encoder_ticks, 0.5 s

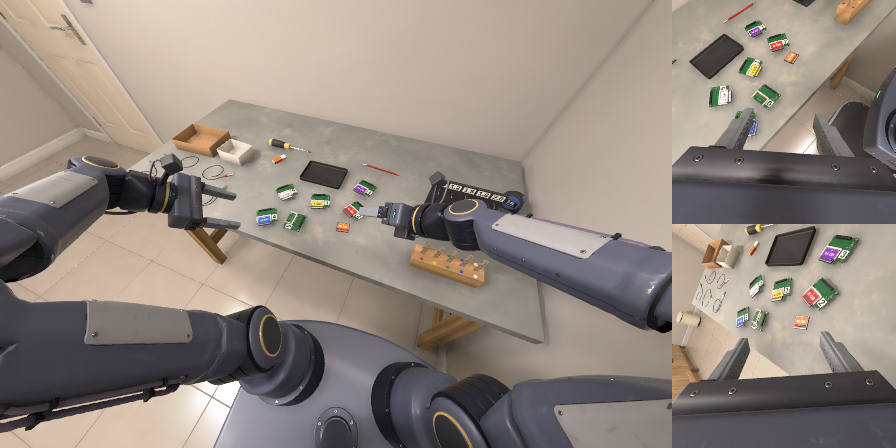R joints -31 10 -9 124 52 18 137, 413 16 176, 41 67 -61, 40 -74 -54, 87. L joints 25 -15 -23 113 28 74 60, 304 354 211, 49 -53 -69, -82 -55 -16, 74. Torso joints 416. Camera 42 21 621, 57 16 -80, 27 -96 0
1690,2165,1949,3459,2642,2256,3610,87,2338,1880,1791,3328,2370,2894,2736,74,416

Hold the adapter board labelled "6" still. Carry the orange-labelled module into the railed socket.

1733,2233,2067,3480,2800,2090,3545,84,2283,2010,1814,3247,2334,2960,2608,65,416
